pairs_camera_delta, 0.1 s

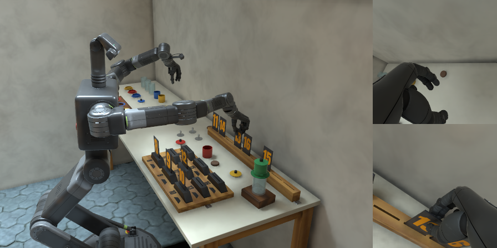R 270 44 1716, 1 92 40, 91 -17 38, 3, tips 15 36 124, 24 55 126, 6 54 126, -10 40 66, -21 39 59. L -67 -266 2030, 1 92 39, -41 36 -84, 49, tips 15 -15 125, 24 -79 126, 6 -78 125, -10 -40 66, -21 -39 60. Base. Camera 850, -1 -92 -40

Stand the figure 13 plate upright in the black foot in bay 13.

R: position x=+0 y=+0 z=+0 grip=-3 thumb thumb_x=+0 thumb_y=+4 thumb_z=+0 index index_x=+0 index_y=-4 index_z=+0 middle middle_x=+0 middle_y=-3 middle_z=+0 little little_x=+1 little_y=+0 little_z=+0 | L: position x=+0 y=+0 z=+0 rotation rx=+0.1 ry=+0.0 rz=-0.1 grip=-1 thumb thumb_x=+0 thumb_y=+0 thumb_z=+0 index index_x=+0 index_y=+0 index_z=+0 middle middle_x=+0 middle_y=+1 middle_z=+0 ring ring_x=+0 ring_y=+0 ring_z=-1 little little_x=+0 little_y=+0 little_z=+0 | base forward=+0 left=+0 turn_left=+0.0
